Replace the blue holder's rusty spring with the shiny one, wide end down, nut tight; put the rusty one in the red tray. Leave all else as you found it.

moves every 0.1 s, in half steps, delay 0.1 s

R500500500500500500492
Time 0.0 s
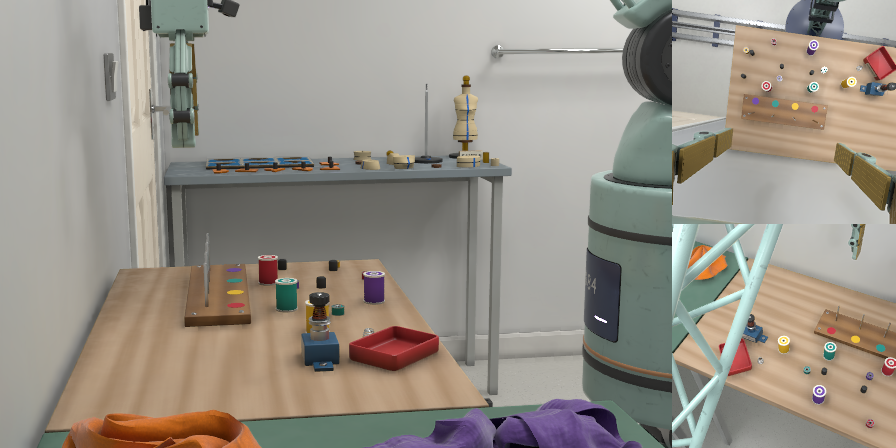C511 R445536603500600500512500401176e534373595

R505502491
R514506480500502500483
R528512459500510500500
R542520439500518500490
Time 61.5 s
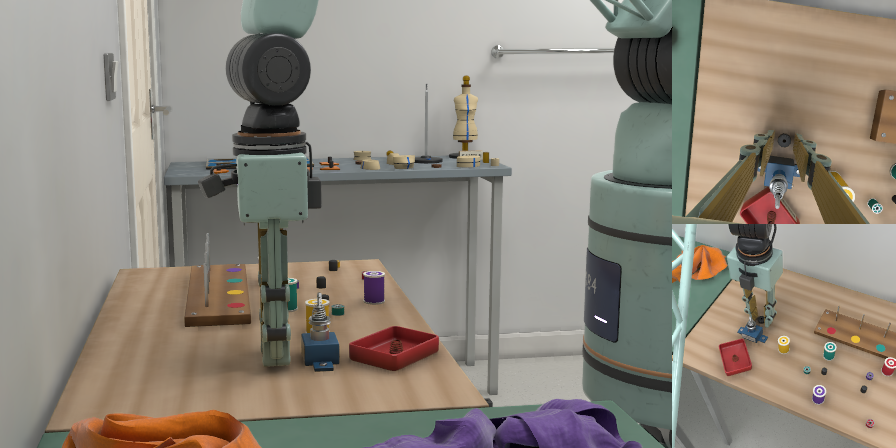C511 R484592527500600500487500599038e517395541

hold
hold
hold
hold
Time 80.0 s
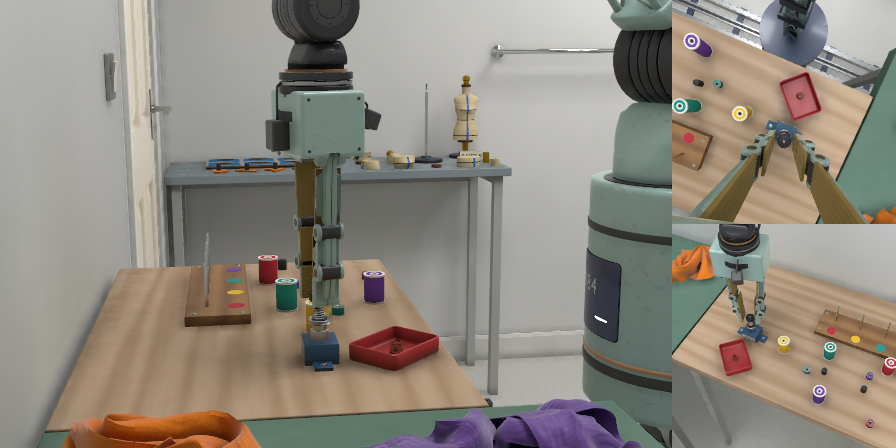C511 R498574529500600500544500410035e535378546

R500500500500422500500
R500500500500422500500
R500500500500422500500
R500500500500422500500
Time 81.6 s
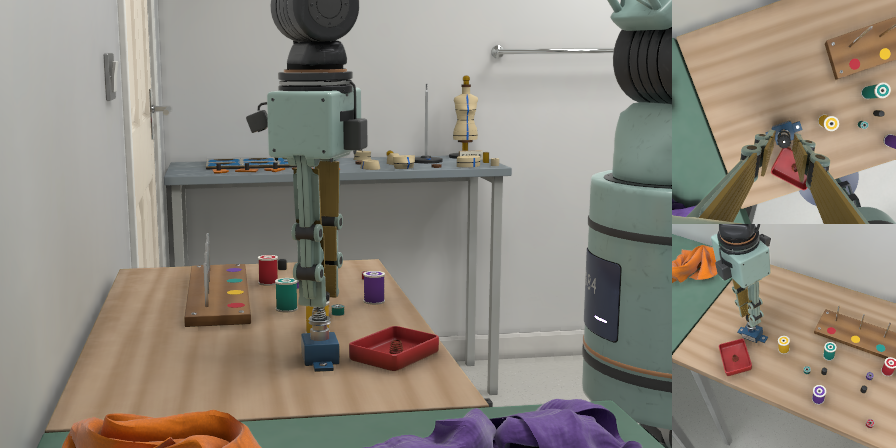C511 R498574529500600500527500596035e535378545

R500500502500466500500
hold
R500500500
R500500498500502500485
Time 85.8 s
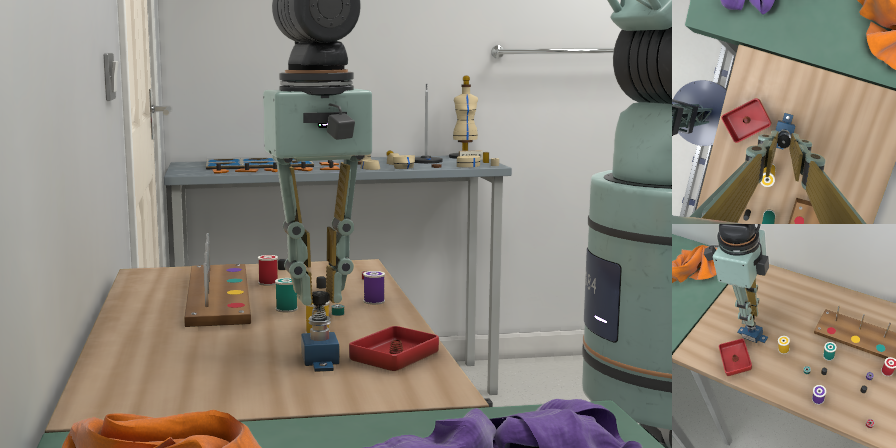C511 R498574529500600500402500481024e535378546

R500500500500580500500
R500500500500580500500
R500500500500578500500
R500500500500576500500
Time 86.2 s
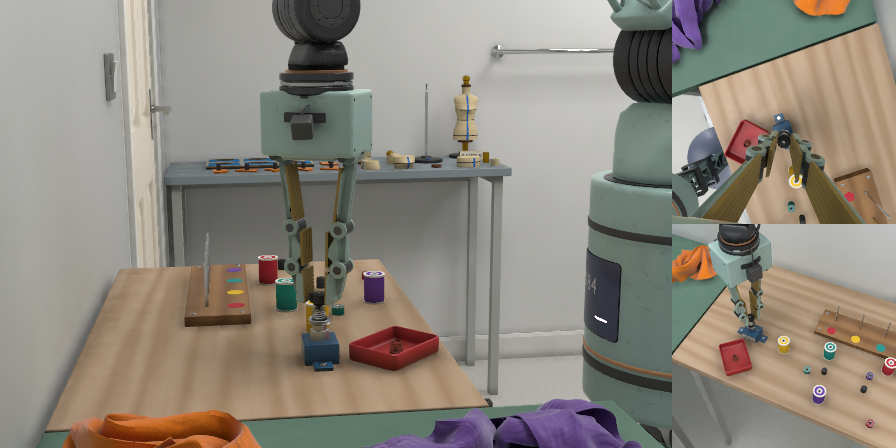C511 R498574529500600500409500541024e535378546

R500500500500566500500
R500500500500550500510
R500500500500526500500
R500500500500502500500
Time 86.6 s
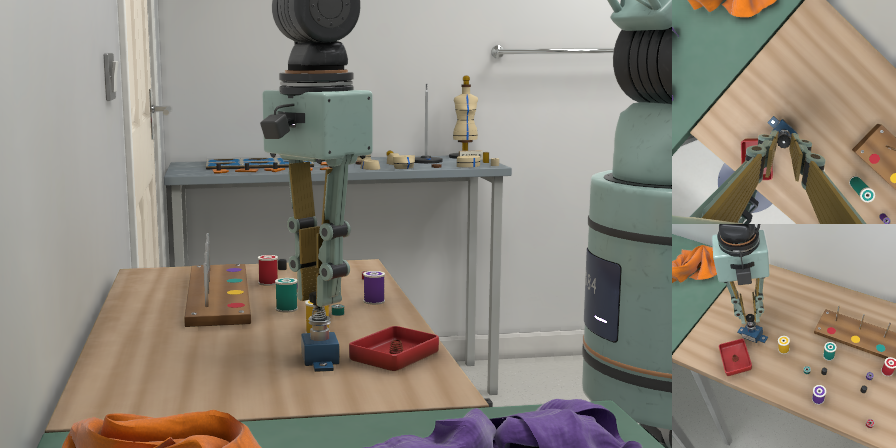C511 R498574529500600500435500576028e535378546

R500500500500468500500
R500500500500436500500
R500500500500424500500
R500500500500422500500
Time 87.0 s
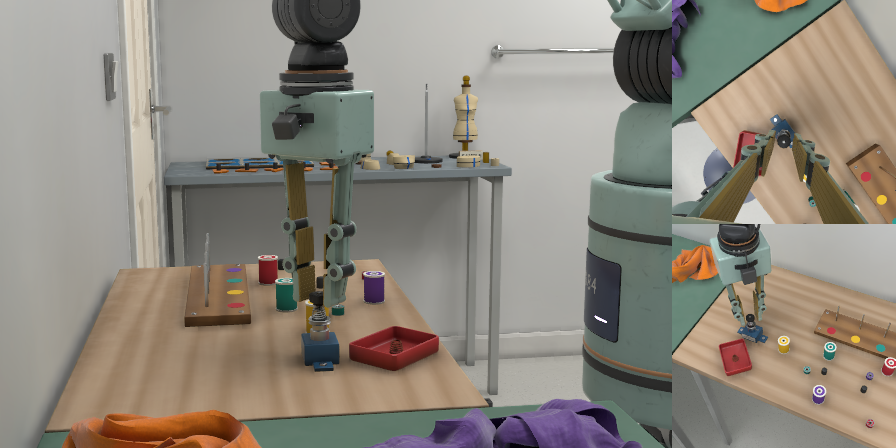C511 R498574529500600500415500553035e535378546

R500500500500422500500
R500500500500422500500
R500500500500422500500
R500500500500422500500
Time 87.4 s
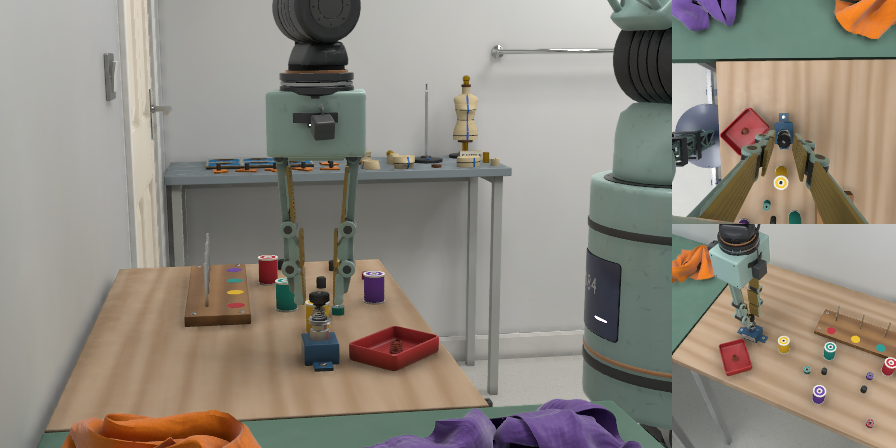C511 R498574529500600500400500495035e535378546

R500500500500422500500
R500500502500422500500
R500500502500422500500
R500500500500422500500
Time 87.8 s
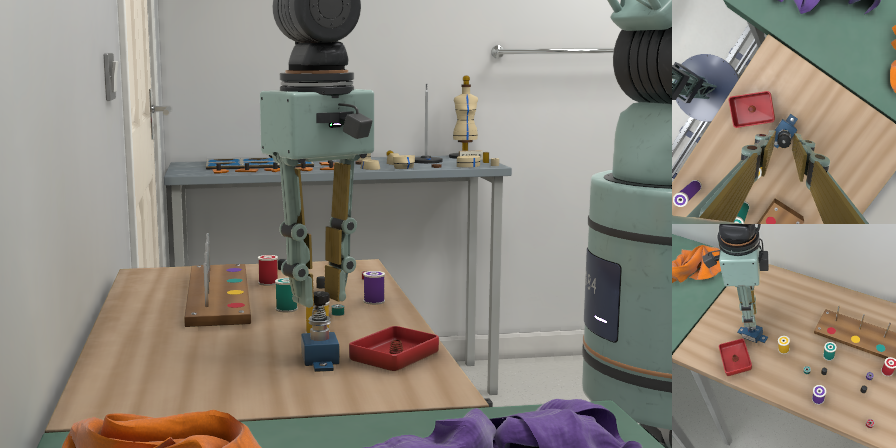C511 R498574529500600500421500439035e535378546

R500500498500422500500
R500500500500422500500
R500500500500422500500
R500500500500422500500
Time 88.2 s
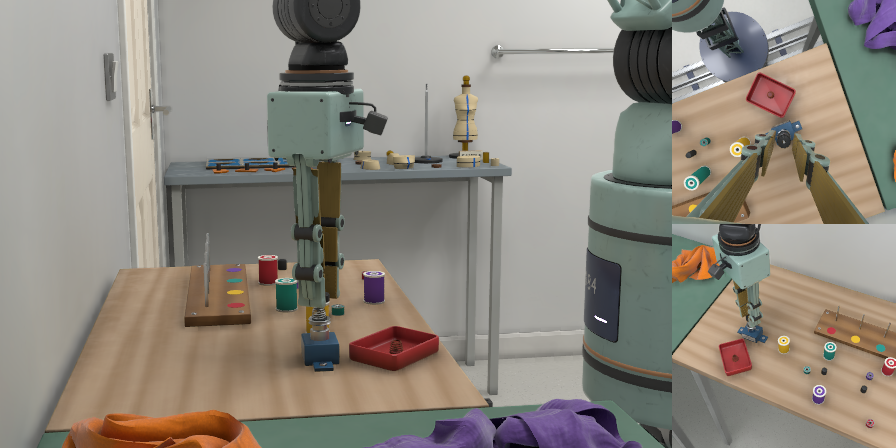C511 R498574529500600500470500405035e535378546

R500500500502422500500
R500500500502422500500
R500500500500422500500
R498500500500422500500
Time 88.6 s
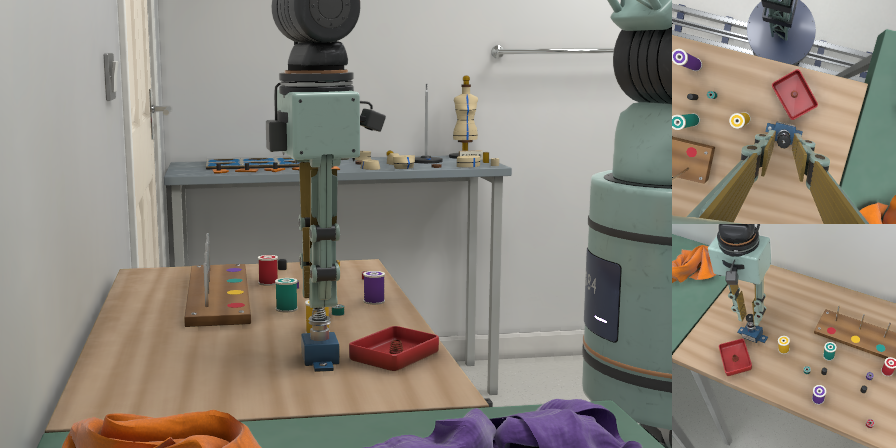C511 R498574529500600500530500405035e535378545

R498500500500422500500
R500500500500422500500
R500500500500422500500
R500500500500424500500
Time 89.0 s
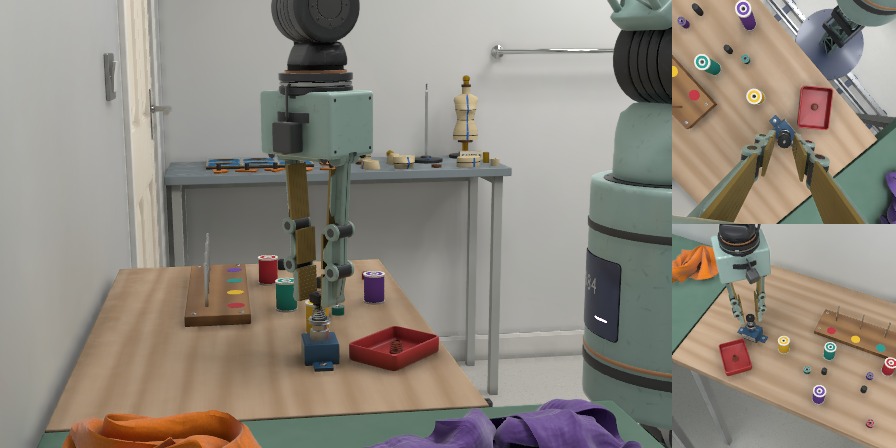C511 R498574529500600500579500439035e535378546

R500500500500422500500
R500500500500422500500
R500500500500422500500
R500500500500422500500
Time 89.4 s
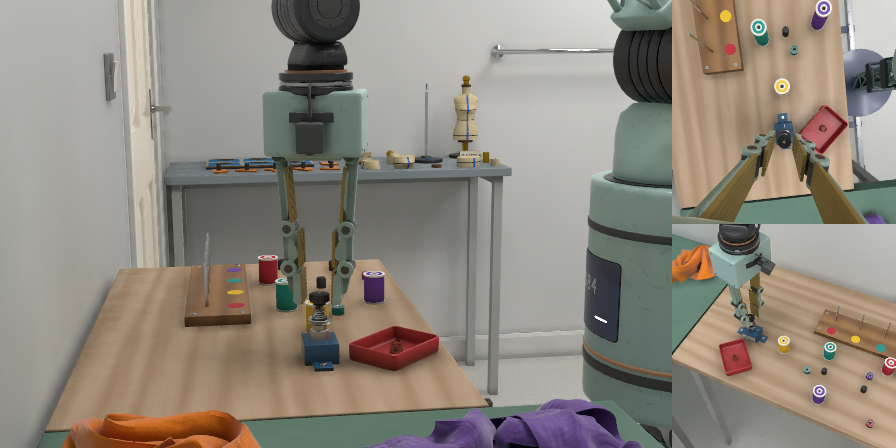C511 R498574529500600500600500495035e535378546

R500500500500422500500
R500500500500424500500
R500500500500424500500
R500500500500422500500
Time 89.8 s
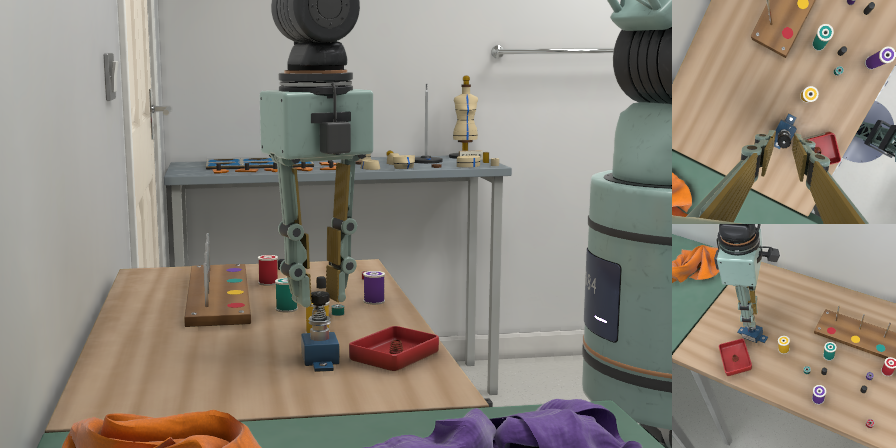C511 R498574529500600500585500552035e535378546

R500500500500422500500
R500500500500422500500
R500500500500422500500
R500500500500432500500
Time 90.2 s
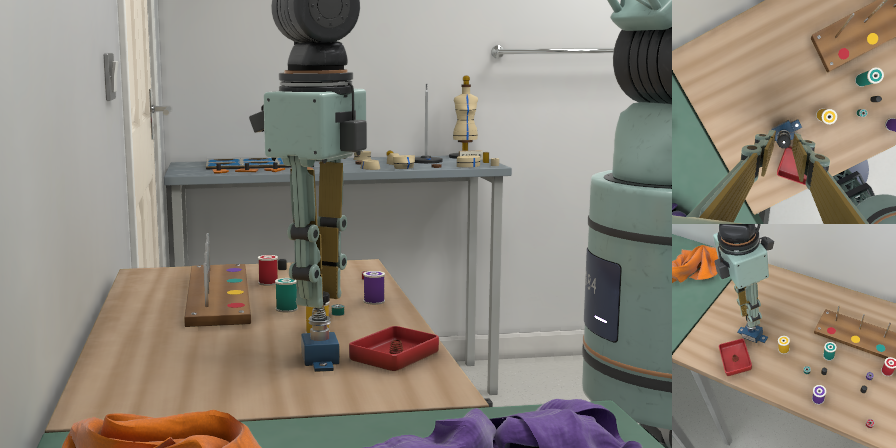C511 R498574529500600500540500592035e535378546

R500500500500446500500
R500500500500466500500
hold
hold
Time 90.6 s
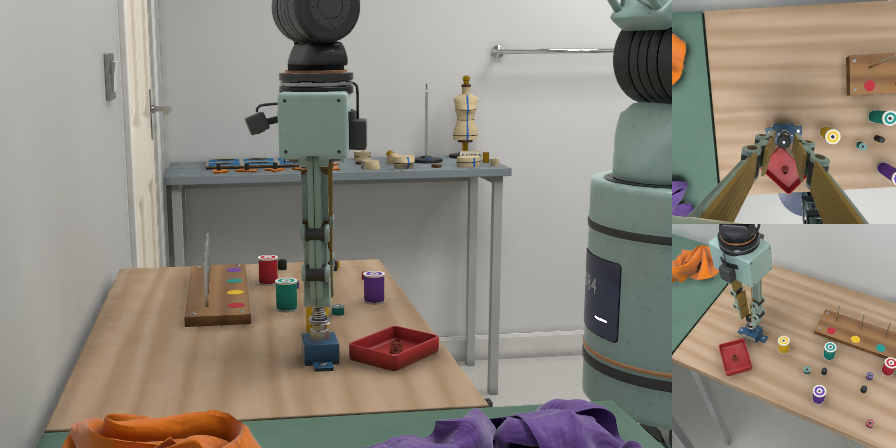C511 R498574529500600500506500600035e535378545

R500500500500500500486
hold
hold
hold
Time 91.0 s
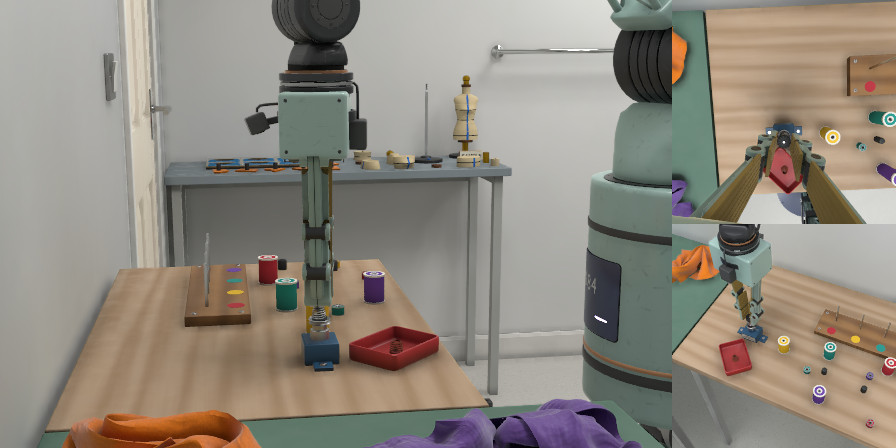C511 R498574529500600500506500600024e535378545

hold
hold
R500500500500536500500
R500500500500568500500
R500500500500578500500
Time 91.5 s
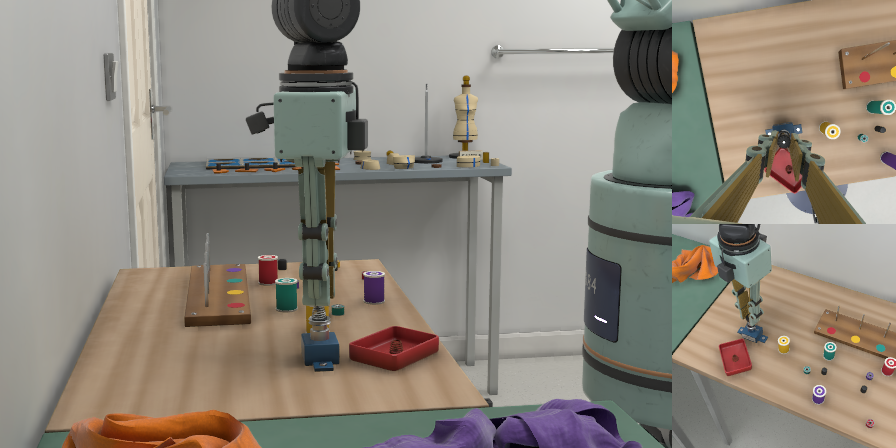C511 R498574529500600500524500597024e535378545

R500500500500578500500
R500500500500578500500
R500500500500580500500
R500500500500580500500
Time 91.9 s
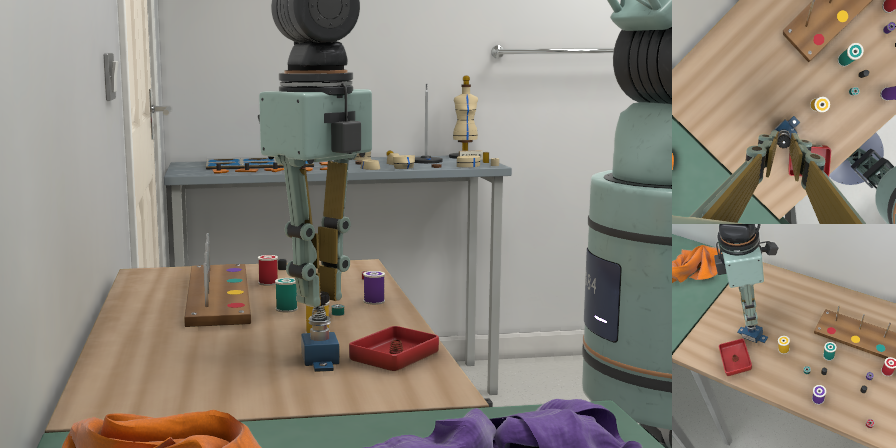C511 R498574529500600500575500566024e535379545

R500500500500578500500
R500500500500578500500
R500500500500578500500
R500500500500578500500
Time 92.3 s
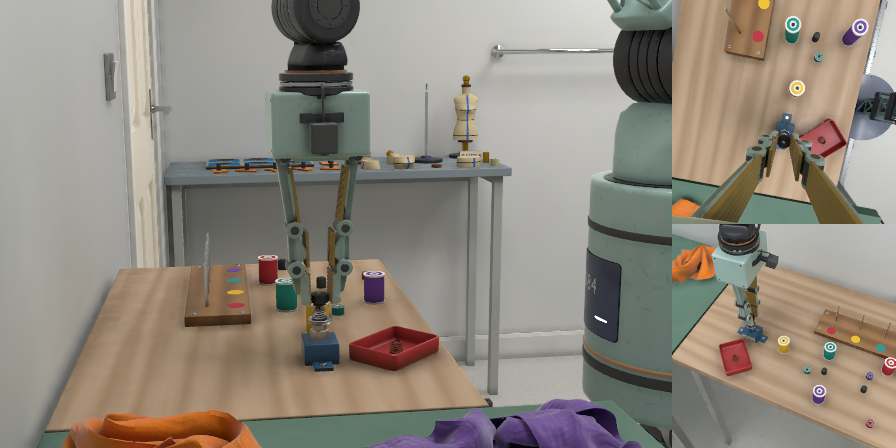C511 R498574529500600500599500510024e535379546

R500500500500578500500
R500500500500580500500
R500500500500578500500
R500500500500578500500
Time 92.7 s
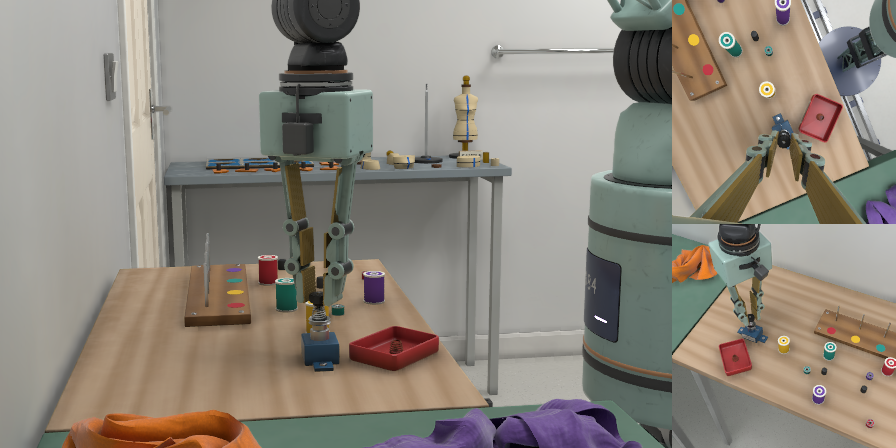C511 R498574529500600500587500451024e535379546

R500500500500578500500
R500500500500578500500
R500500500500578500500
R500500500500580500500
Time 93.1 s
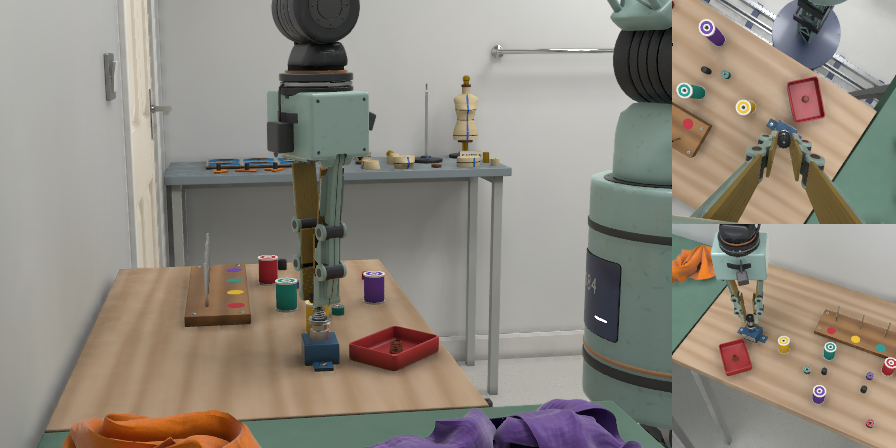C511 R498574529500600500544500410024e535379546

R498500500500580500500
R498500500500578500500
R498500500500578500500
R500500500500578500500
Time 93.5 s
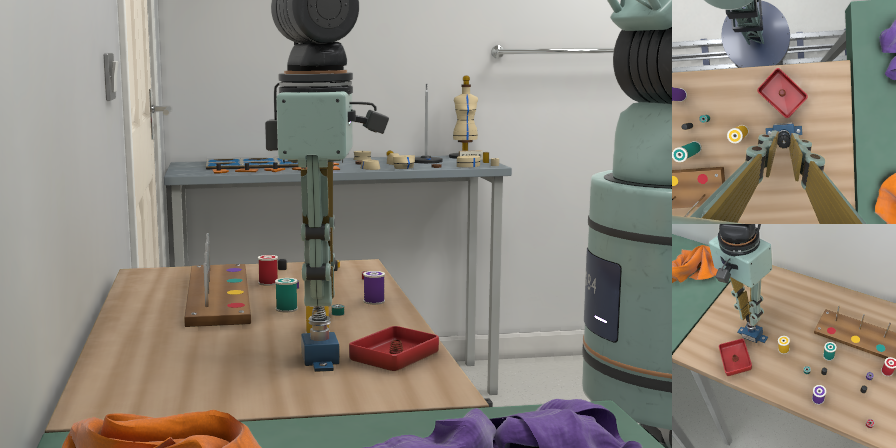C511 R498574529500600500484500401024e535379546

R500500500500578500500
R500500500500578500500
R498500500500578500500
R500500502500578500500
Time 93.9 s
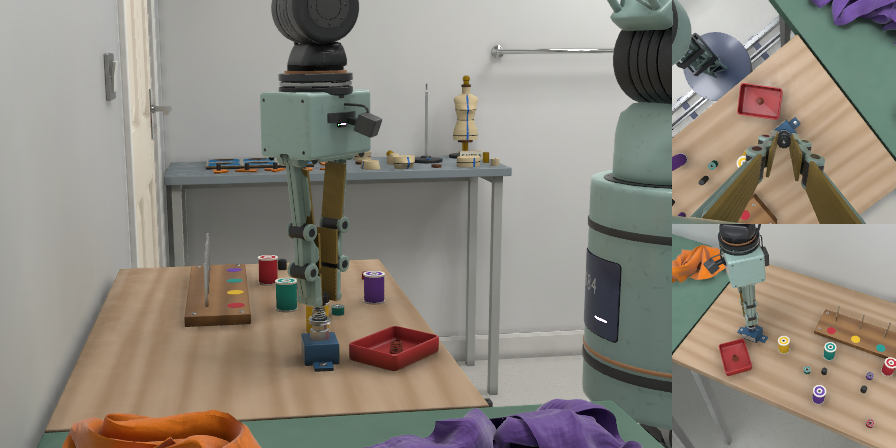C511 R498574529500600500431500428024e535379546

R500500502500578502500
R500500500500578500500
R500500500500578500500
R500500502500580500500
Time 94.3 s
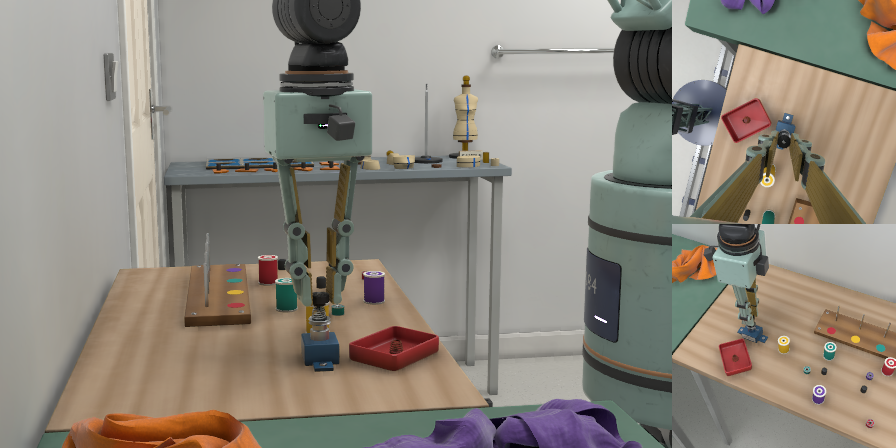C511 R498574529500600500402500480024e535379545

R500500502502580500500
R500500502500578500500
R500500500500578500500
R500500502500578500500
